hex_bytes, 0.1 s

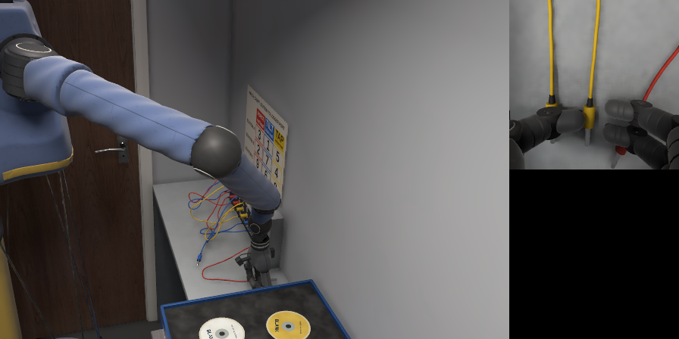R 81 1135 1361, 6 100 1, -38 1 93, 20, tips 0 -22 158, 15 21 160, -15 21 160. Base. Camera 1144, 3 45 89, 100 -6 0

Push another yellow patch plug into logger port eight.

80780C8067FE8047A7DE4800800800800800800800800800800800800
